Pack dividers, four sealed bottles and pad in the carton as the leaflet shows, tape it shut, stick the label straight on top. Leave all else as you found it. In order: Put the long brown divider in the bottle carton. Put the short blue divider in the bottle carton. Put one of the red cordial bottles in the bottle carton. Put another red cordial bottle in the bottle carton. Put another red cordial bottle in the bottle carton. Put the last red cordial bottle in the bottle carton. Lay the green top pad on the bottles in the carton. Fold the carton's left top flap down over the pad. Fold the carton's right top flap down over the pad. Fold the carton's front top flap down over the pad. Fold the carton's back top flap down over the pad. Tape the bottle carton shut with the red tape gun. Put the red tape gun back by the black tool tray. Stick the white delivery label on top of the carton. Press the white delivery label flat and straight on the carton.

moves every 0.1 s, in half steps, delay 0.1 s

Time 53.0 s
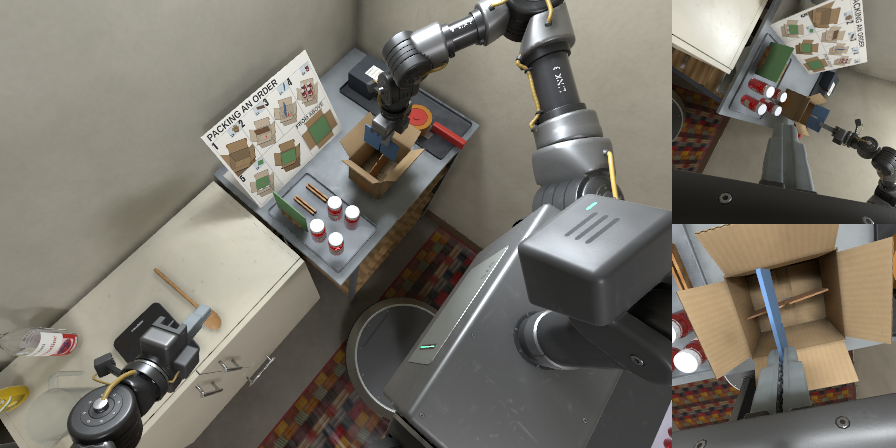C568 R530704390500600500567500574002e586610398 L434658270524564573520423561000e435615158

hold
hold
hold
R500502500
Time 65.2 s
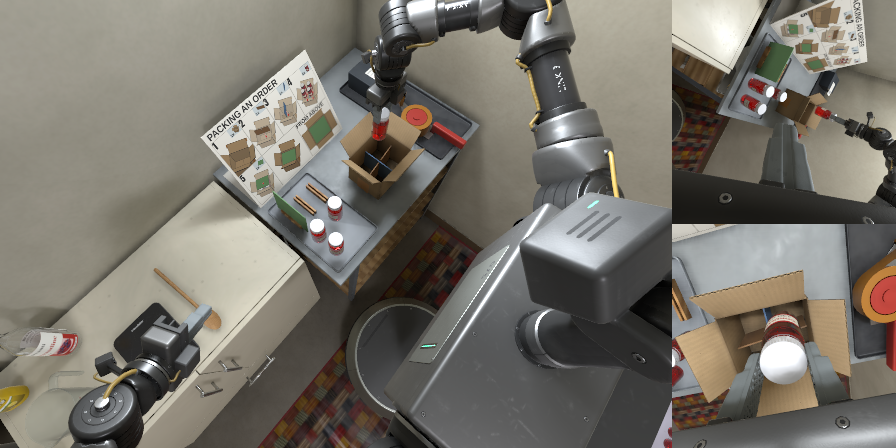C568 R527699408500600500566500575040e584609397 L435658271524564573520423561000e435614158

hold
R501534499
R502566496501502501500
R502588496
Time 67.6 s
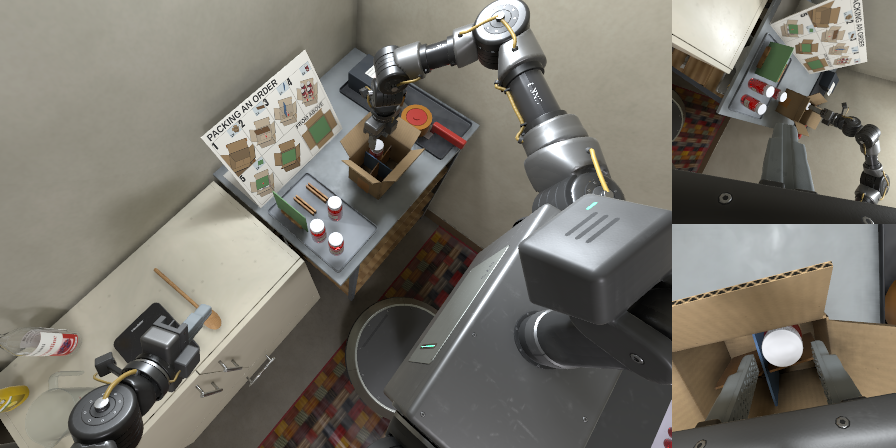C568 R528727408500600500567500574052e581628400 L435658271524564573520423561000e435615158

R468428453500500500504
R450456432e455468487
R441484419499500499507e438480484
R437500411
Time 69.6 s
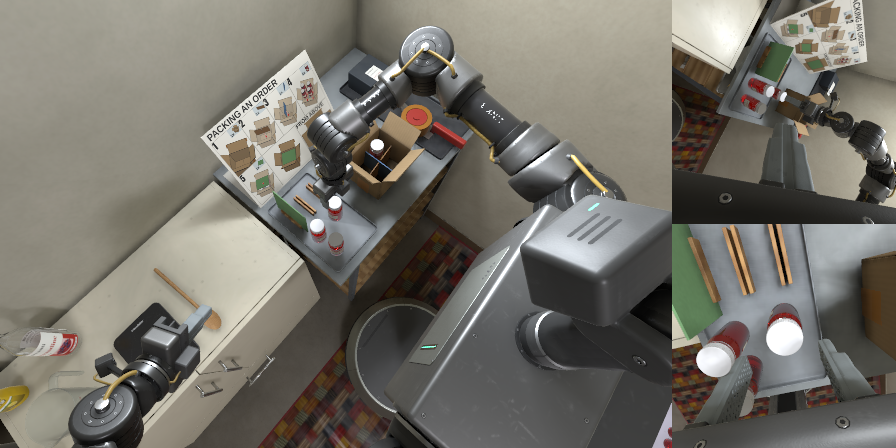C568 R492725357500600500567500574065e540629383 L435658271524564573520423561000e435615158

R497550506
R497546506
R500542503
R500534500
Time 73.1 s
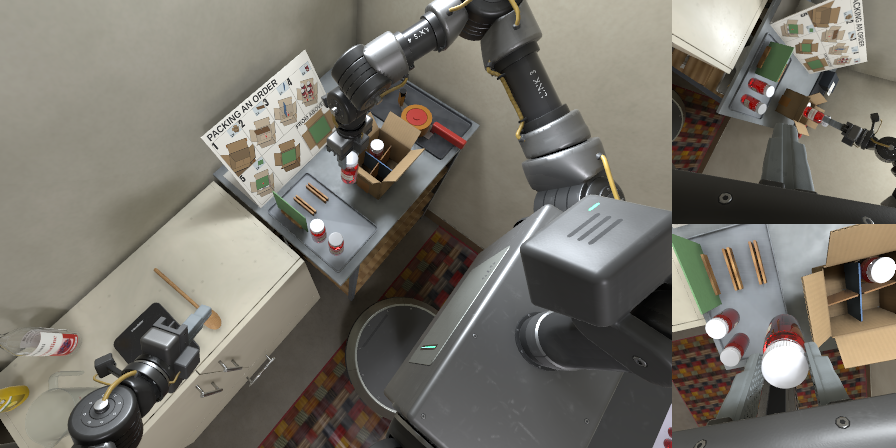C568 R505689369499600500566501575040e560599387 L435658270524564573520423561000e435614158

R585502568e594504530
R584502567
R585500568
R587504567
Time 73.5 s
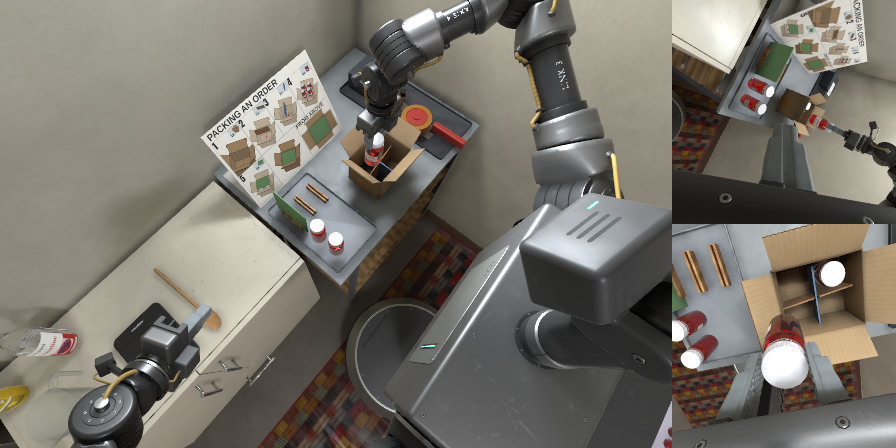C568 R522689383499600499566501575040e579600394 L434658271524564573520423561000e435614158

R581514564
R570530555
R543544534
R515550513
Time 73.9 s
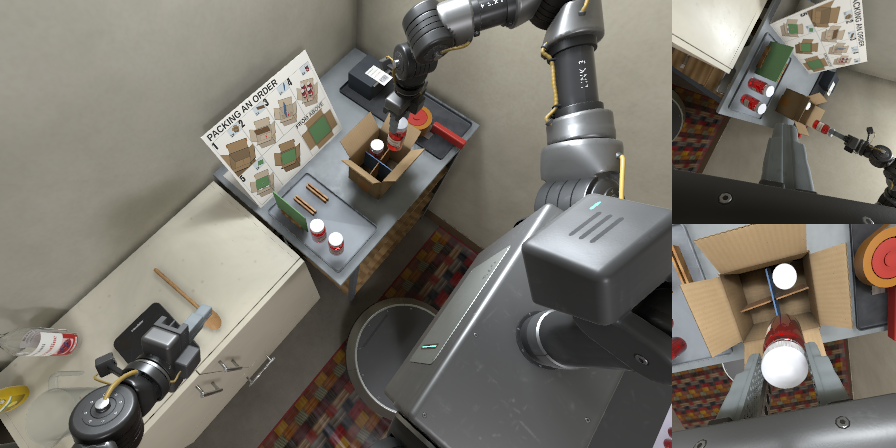C568 R538692396499600499567501575040e597604397 L435658271524564573520423561000e435614158

R500536500
hold
R499502499
hold
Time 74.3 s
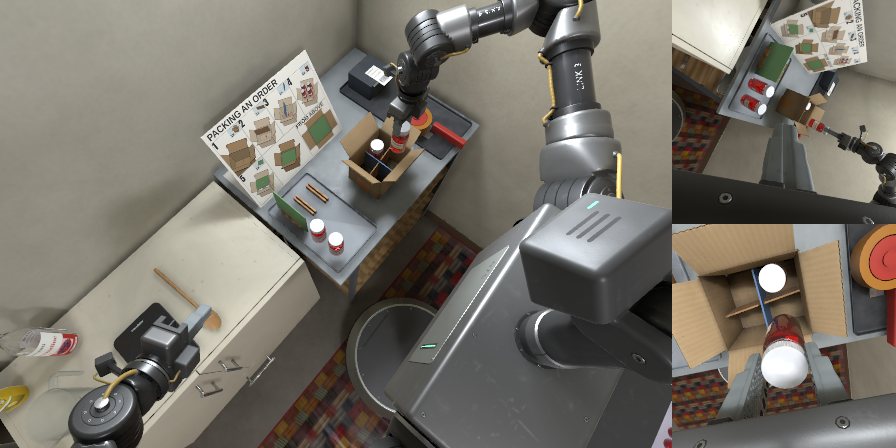C568 R540699397500600500566501575040e598608398 L434658271524564573520423561000e435614158

hold
R501534499501502499500
R499566499
R499588499
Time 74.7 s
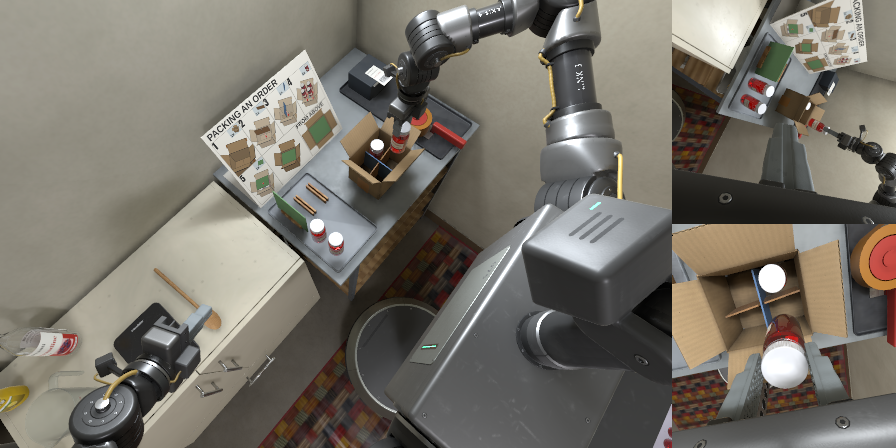C568 R541703397500600500567500574040e596612399 L435658271524564573520423561000e435614158

R499590499
R501592499e488566511
R501588499
R503584500
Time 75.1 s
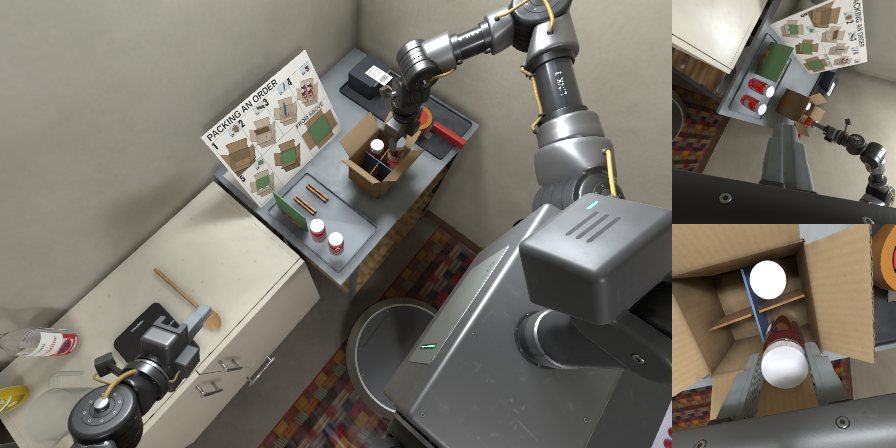C568 R540719397500600500567500574040e593621401 L434658271524564573520423561000e435614158

R500576500e493558504
R499558499e497550503
R501540499
R500518500
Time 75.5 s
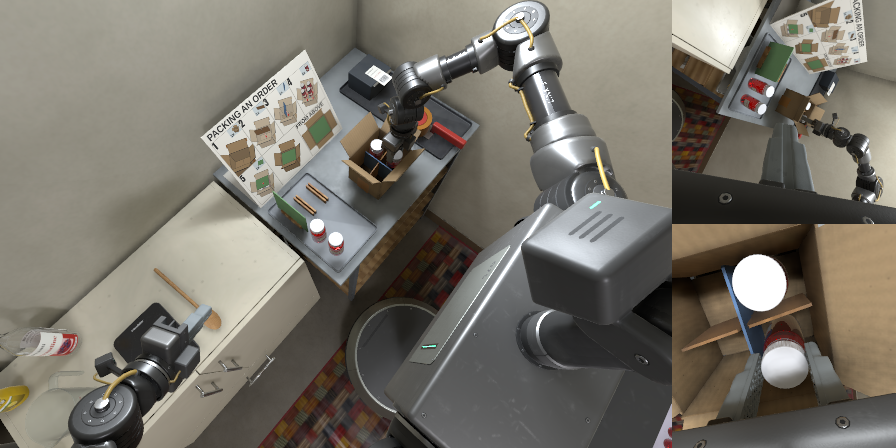C568 R540734397500600500567500574040e591633402 L435658271524564573520423561000e435614158

R501508499500500500512
hold
hold
hold
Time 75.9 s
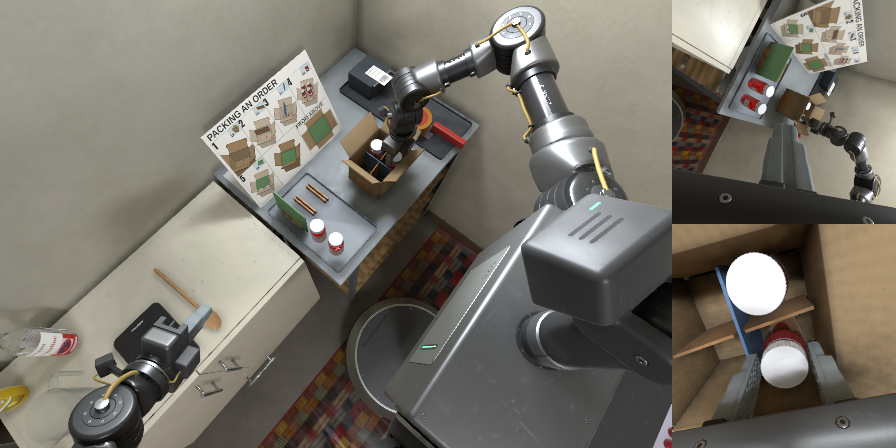C568 R540737397500600500567499574052e591634402 L435658270524564573520423561000e435614158

hold
hold
hold
R500472500
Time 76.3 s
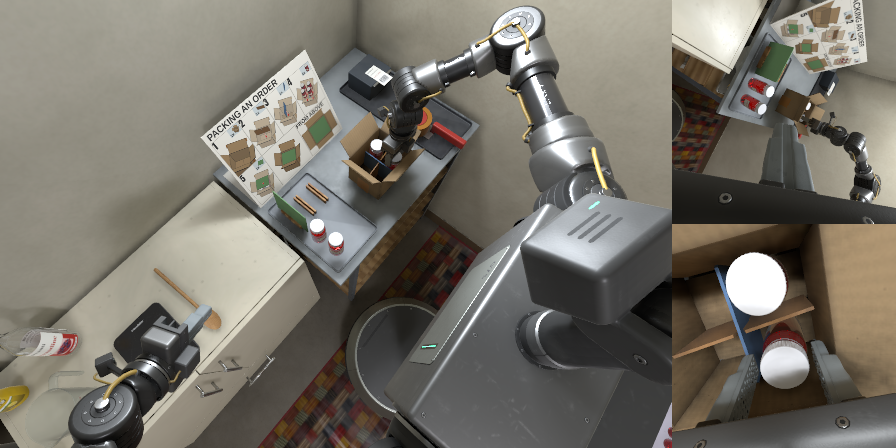C568 R540737397500600500567500574052e591634402 L435658271524564573520423561000e435614158

R500442500
R500416500
R499406496
R484410477
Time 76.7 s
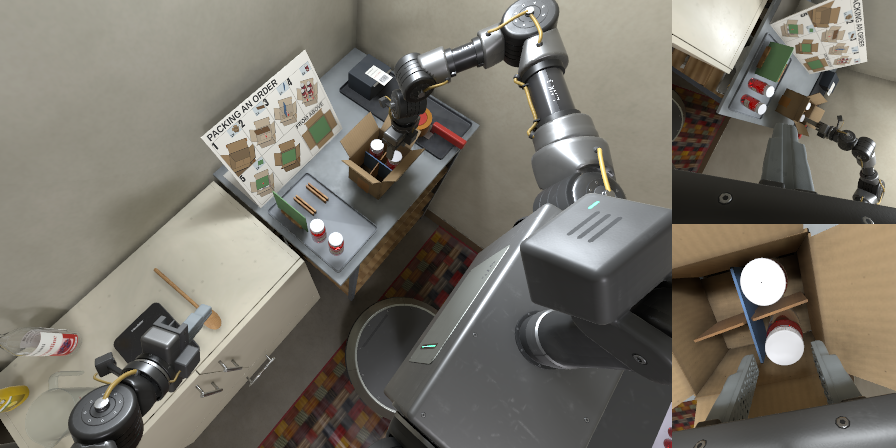C568 R540724397500600500567500574052e594629402 L435658271524564573520423561000e435614158

R469428455499500499503e472452493
R450456432e444464492
R441484419499500499505e425480490
R437498408
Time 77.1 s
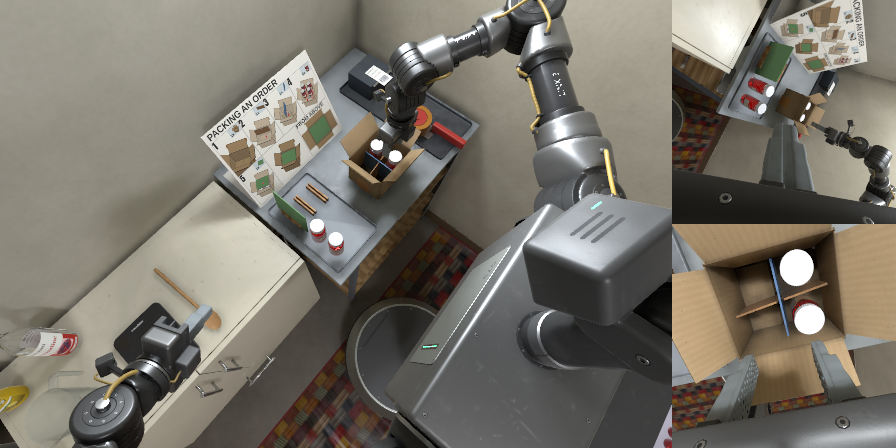C568 R533711387500600500567500574057e590620401 L435658271524564573520423561000e435614158

R437500408500500500500
R438500410
R438502410499500501504
R438500410e408494465
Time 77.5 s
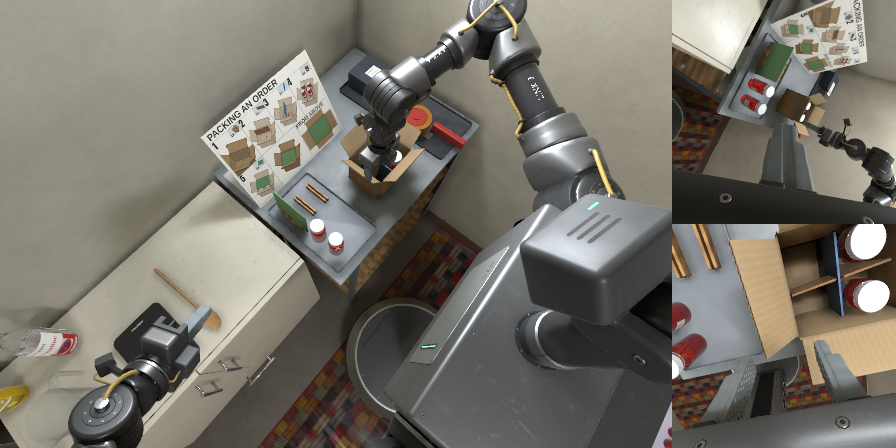C568 R520711368500600500567500574061e571619397 L435658271524564573520423561000e435614158

R437500411e404484455
R437500411e403484448
R438500410500500500504e406494445
R438502410e410500441
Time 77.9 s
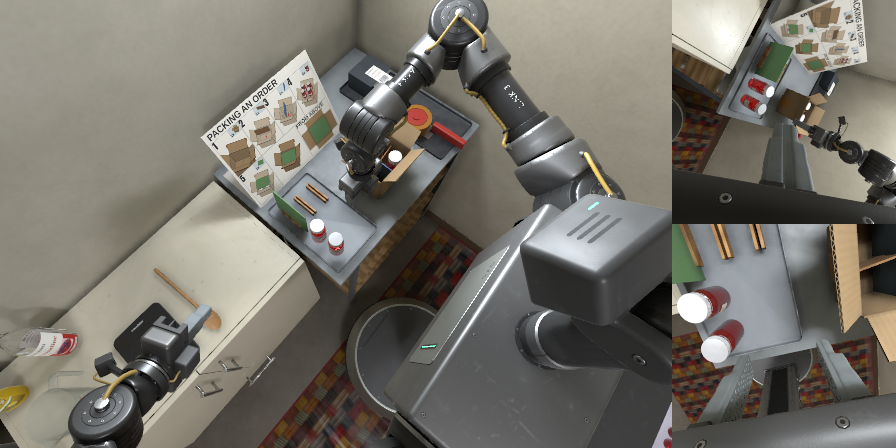C568 R507710350500600500567500574065e551617388 L435658271524564573520423561000e435614158

R441510413e415508437
R448536423e424528442
R456560437
R469568458
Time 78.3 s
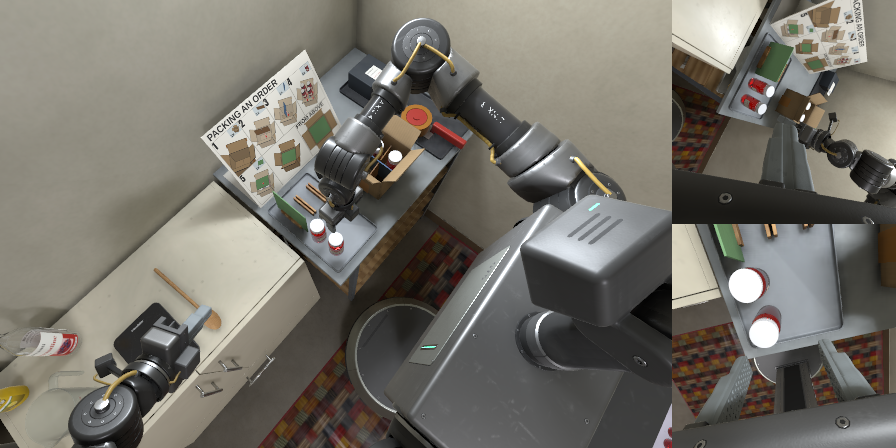C568 R495717332500600500567500574065e530622374 L435658270524564573520423561000e435615158

R481558474
R492536488
hold
hold
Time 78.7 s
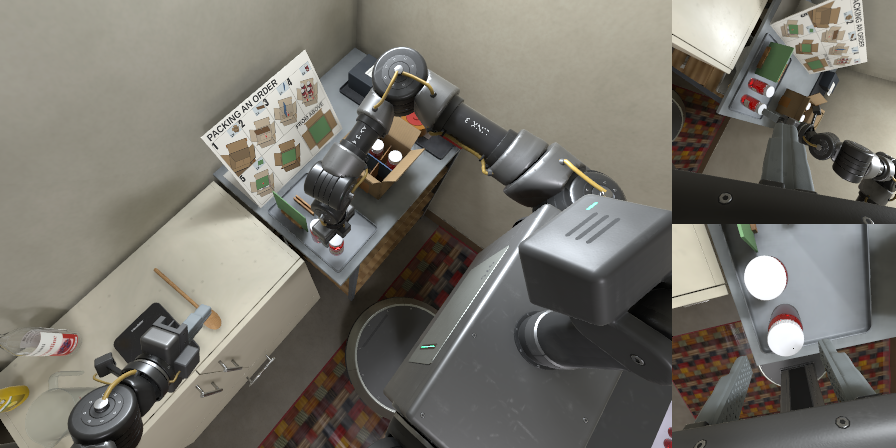C568 R492724328500600500567500574065e526628370 L434658271524564573520423561000e435615158

R503502500
hold
R497514500
R491532503500498500500
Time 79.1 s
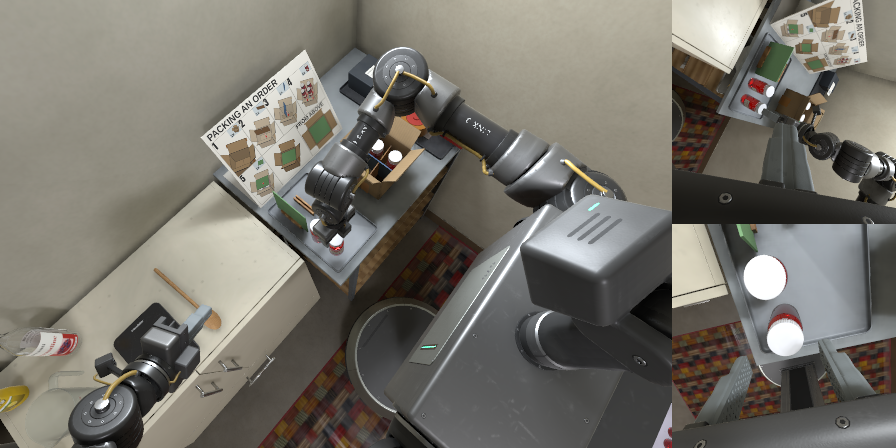C568 R492724328500600500567500574065e527628370 L435658271524564573520423561000e435615158

R489544502
R490548501
R494546500
R497542500
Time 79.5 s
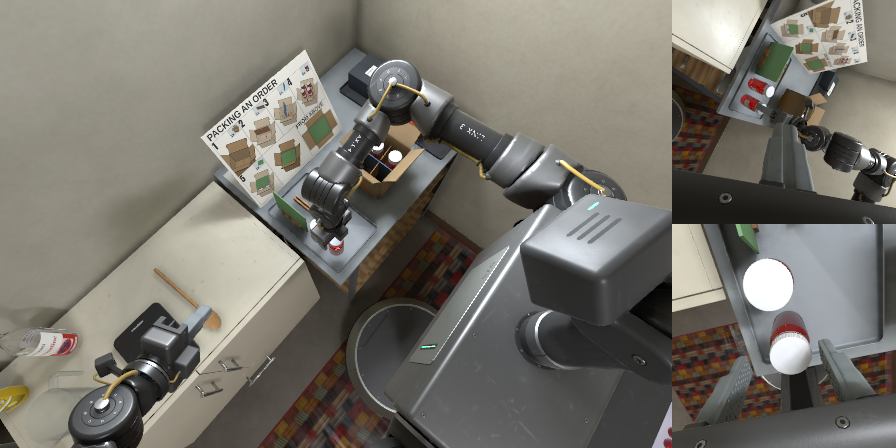C568 R490734328500600500567500575065e525636369 L435658271524564573520423561000e435615158

R500530500
hold
R500504500
hold
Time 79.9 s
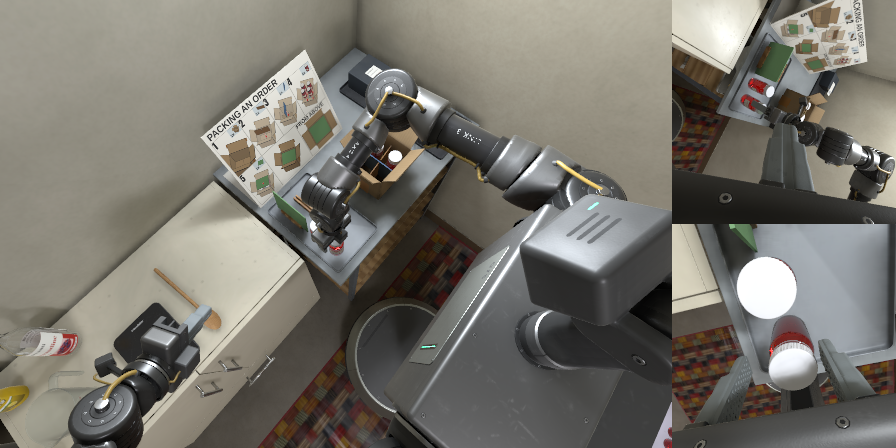C568 R490738328500600500567500575065e525639368 L435658271524564573520423561000e435615158

R500502500500500500493
hold
R501502501500500500493
R501502501500500500493
hold
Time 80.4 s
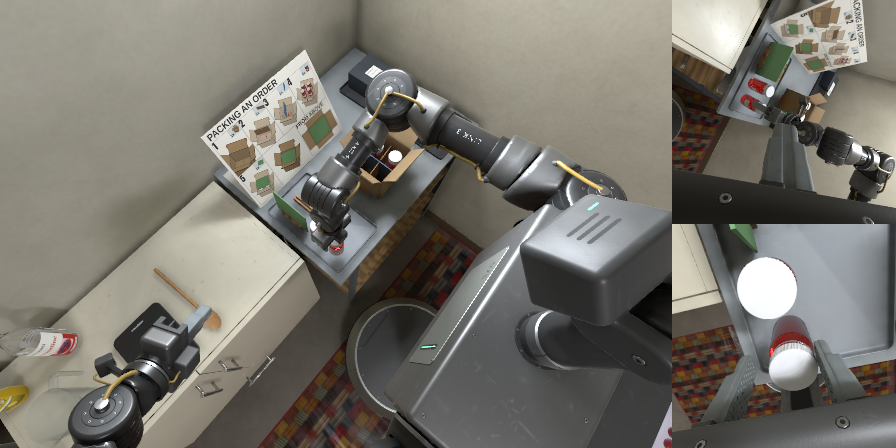C568 R490738328500600500567500575052e525639368 L435658271524564573520423561000e435615158

R500502500500500500493
hold
R499502499500500500493
hold
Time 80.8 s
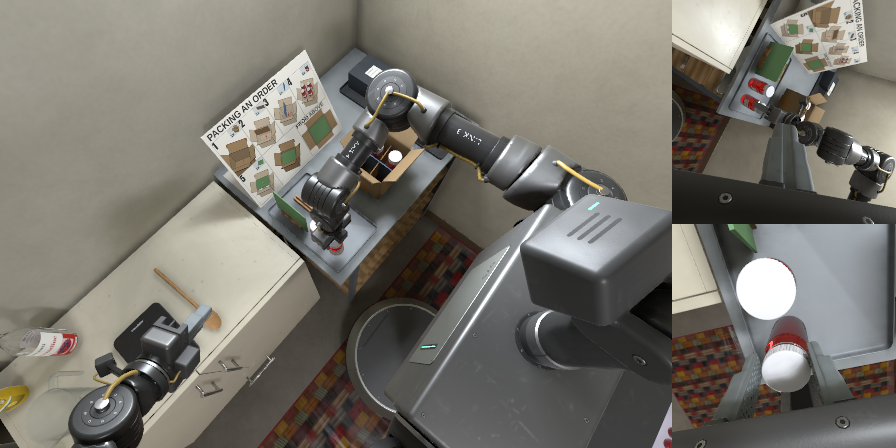C568 R490738329500600500567500575042e525639368 L435658271524564573520423561000e435615158

hold
R500502500500500500493
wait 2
R501466499
R503428500e507442507
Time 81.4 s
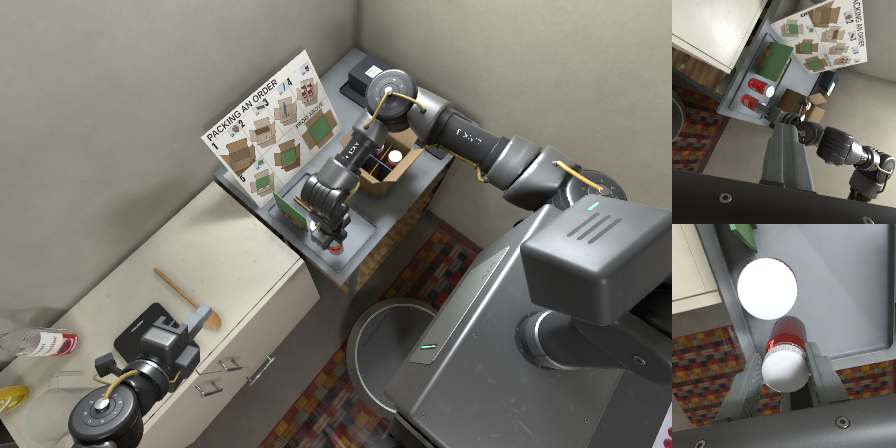C568 R490738328500600500567500575041e524639368 L435658271524564573520423561000e435615158

R501398501e510416507
R503390500e513412505
R501384499e517410503
R500384500e520394495
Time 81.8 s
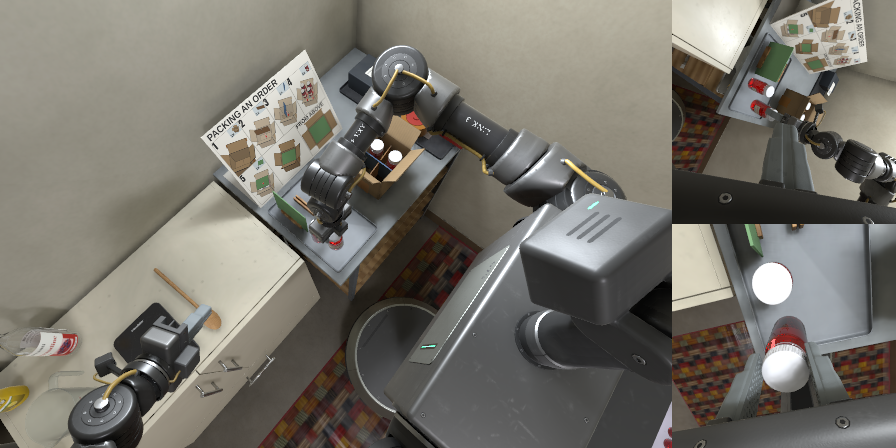C568 R490717328500600500567500575041e527620370 L435658271524564573520423561000e435614158

R501386507e527394494
R508392517500500500500e540404501
R519418547e557434526
R534452581e570464547
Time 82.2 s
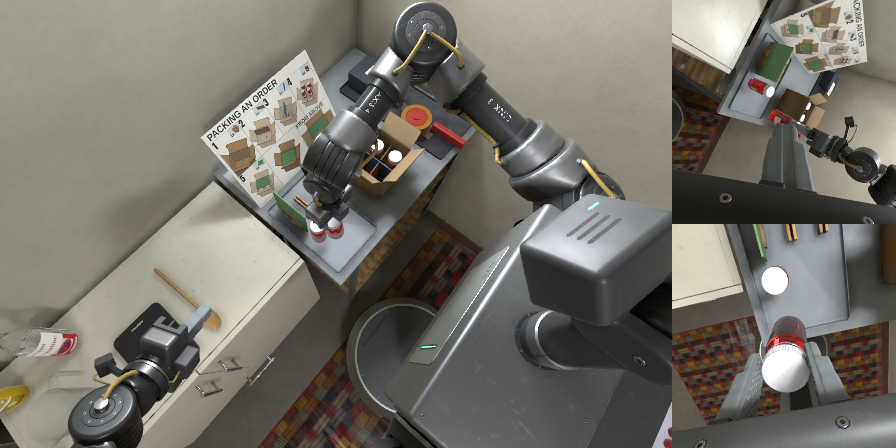C568 R491696330500600500567500575041e532604369 L434658270524564573520423561000e435614158

R541478603e578484558
R545494611e580498560
R545502611e577504554
R545504608e577504548
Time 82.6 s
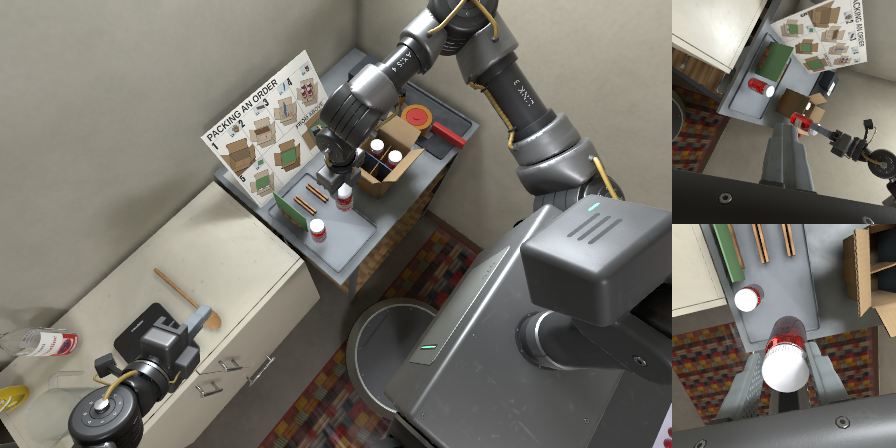C568 R498689348500600500567500575041e547600380 L435658271524564573520423561000e435614157

R544502606e576502541
R544500606e574504535
R544500609e572504531
R544504609e566506527
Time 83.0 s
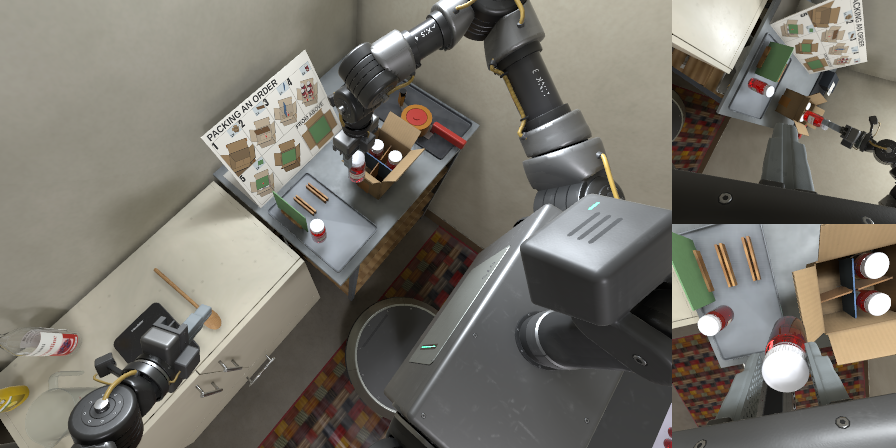C568 R507689370500600500567500575041e563601389 L435658270524564573520423561000e435614157

R543512605e556512522
R538524593e545518519
R525542559e522528515
R509554522e502530511
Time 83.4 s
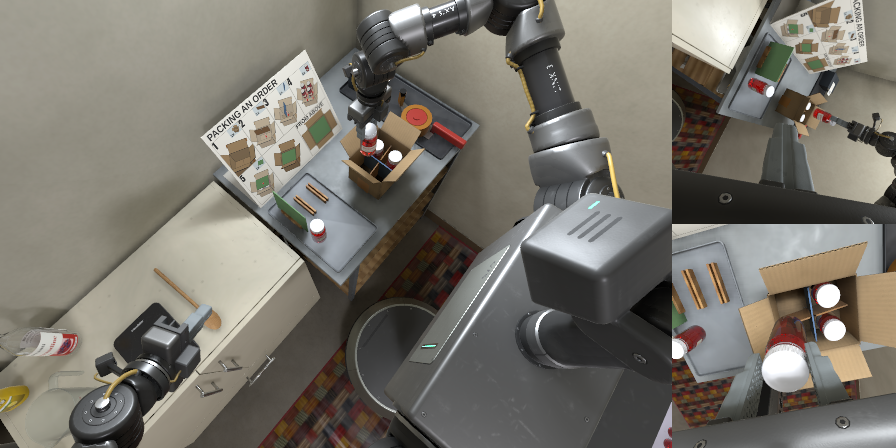C568 R517693394500600499567501575041e575605395 L435658271524564573520423561000e435615158

R501542501
hold
hold
hold
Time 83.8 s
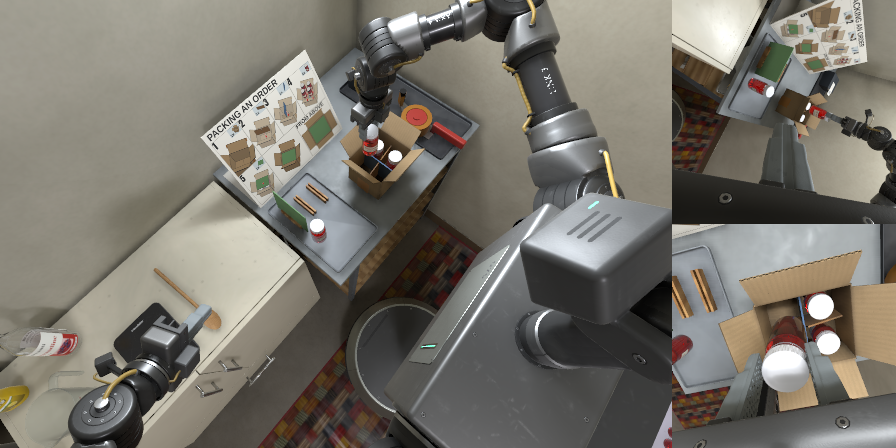C568 R517699395500600500567500575041e575608395 L434658271524564573520423561000e435614158

hold
hold
R499534499
R497566497
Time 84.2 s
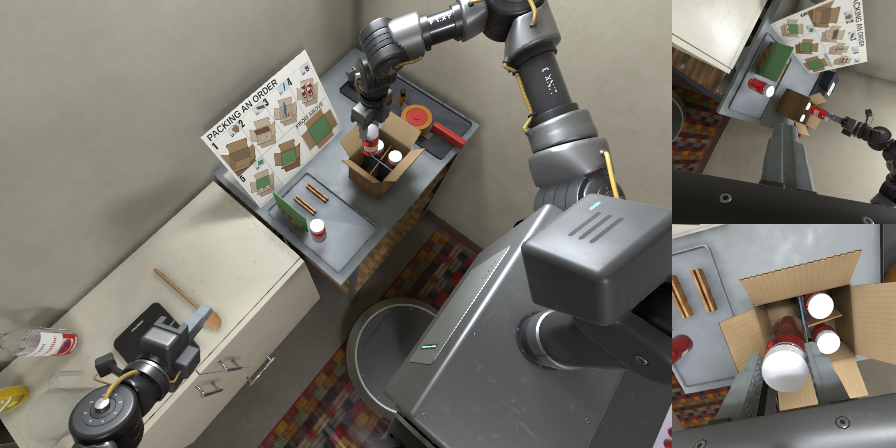C568 R517699395500600500567500575041e574609396 L435658271524564573520423561000e435614158

R499588499
R500592500
R500592500
R501590499
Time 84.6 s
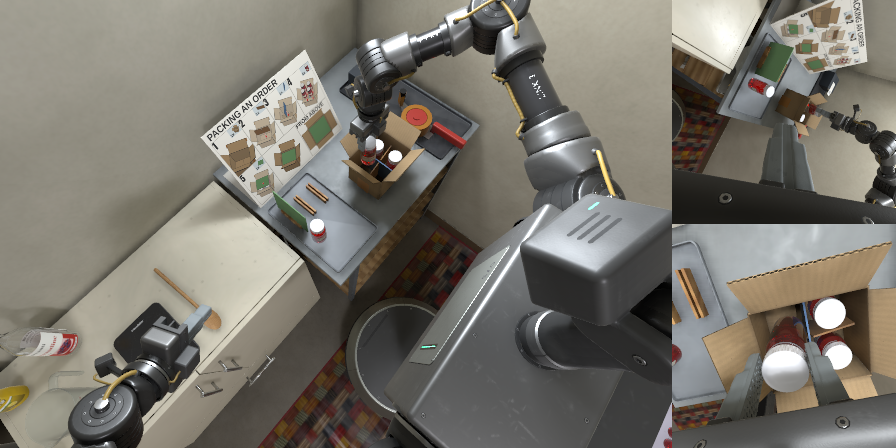C568 R517714394500600500567500575041e572618397 L435658271524564573520423561000e435614158

R499584499500502500500e482548501
R500576497e482542498
R499558499
R500540500
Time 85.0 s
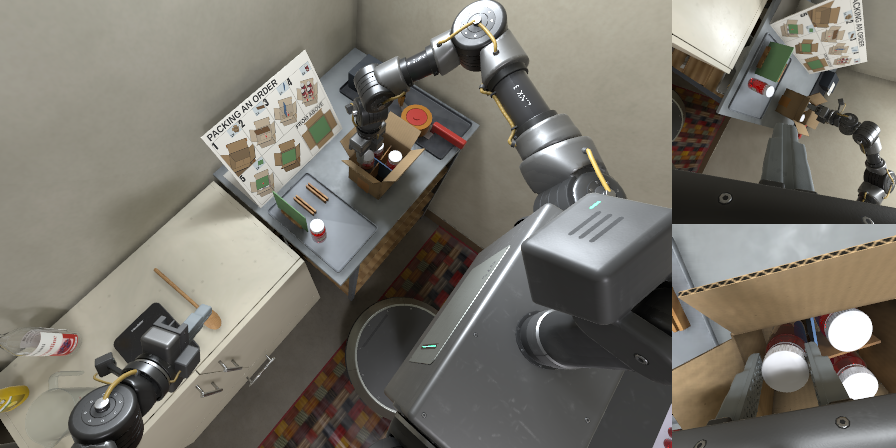C568 R517732394500600500567500574041e568628397 L435658271524564573520423561000e435614158

R500518500
R503508500500500500512
hold
hold
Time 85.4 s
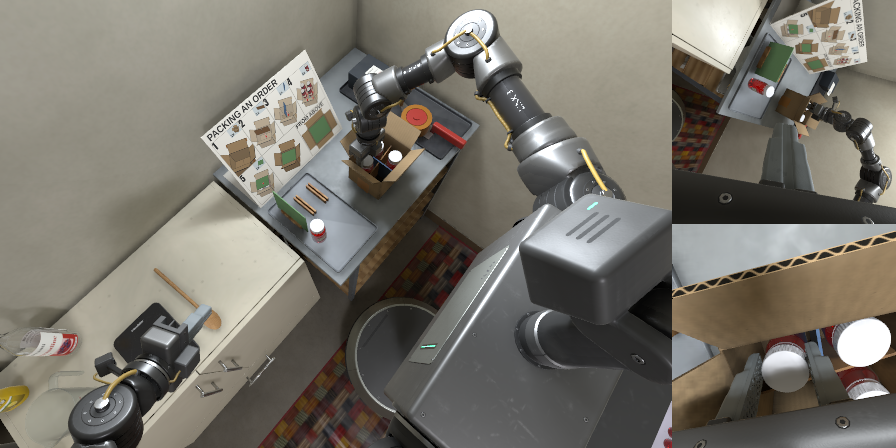C568 R517737394500600500567500574041e567632397 L435658271524564573520423561000e435615158

hold
hold
hold
R500470500
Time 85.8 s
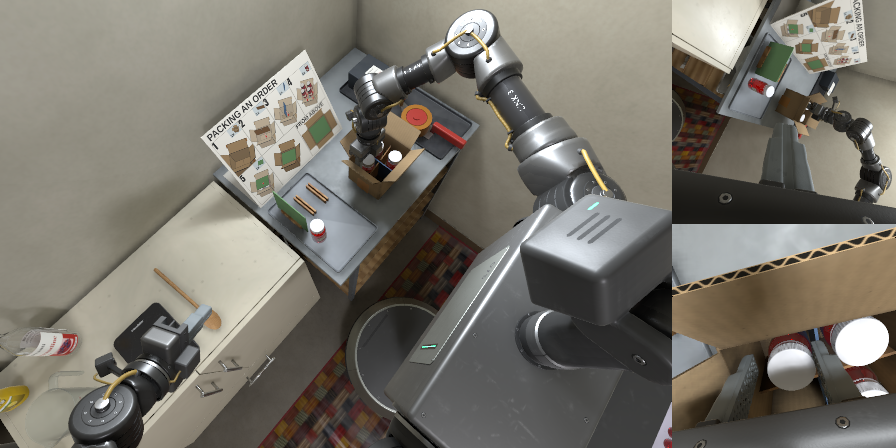C568 R517737394500600500567500574052e567632397 L435658271524564573520423561000e435615158

R500438500
R499410499
R497402491
R481410471
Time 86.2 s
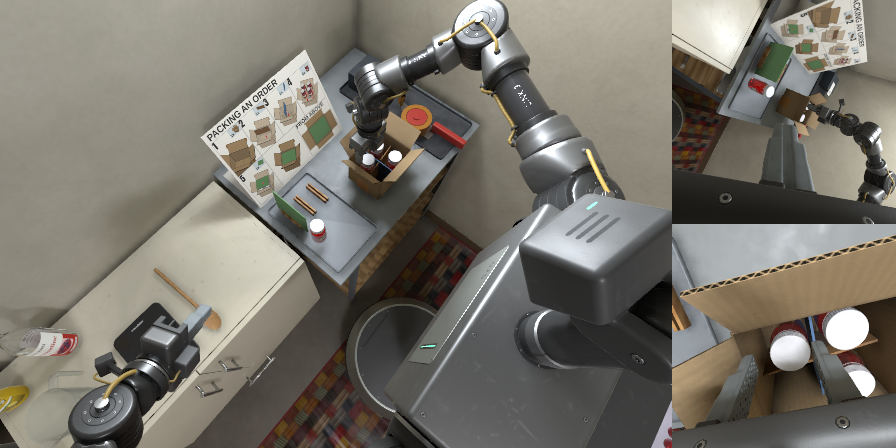C568 R517726394500600500567500574053e569625397 L435658271524564573520423561000e435615158

R464432443500500500504e470452482
R446464422e444470475
R435486410500498500505e428486469
R433500404e422498466
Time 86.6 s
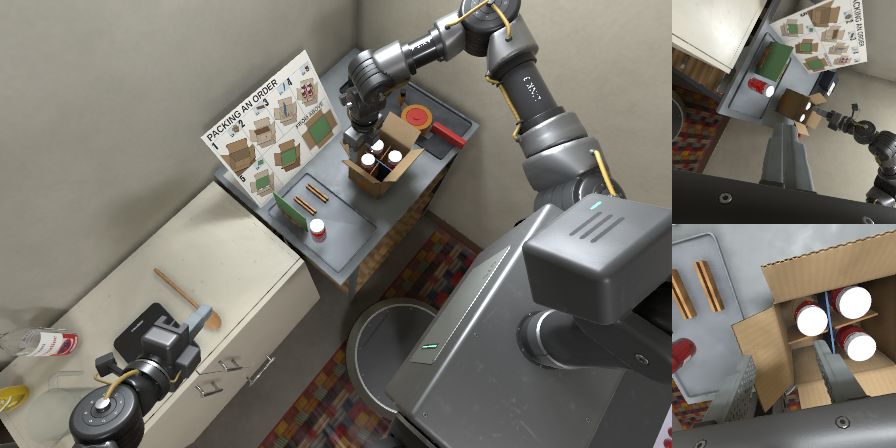C568 R511711385499600500567500574057e565615394 L435658271524564573520423561000e435614158

R434500403e419500460
R436500404e417504454
R436500404500500500505e418502450
R436502404e421500445
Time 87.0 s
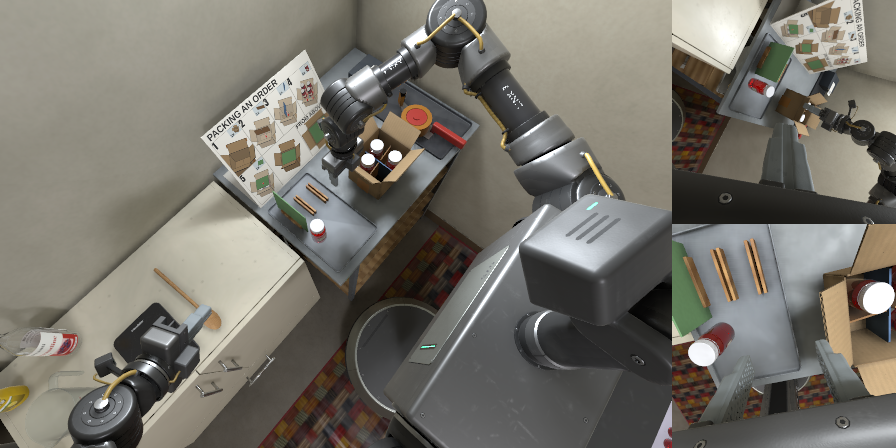C568 R497711365500600500567500575060e548615386 L435658271524564573520423561000e435614158

R434506406
R441532416
R450556429499500501500
R468570451
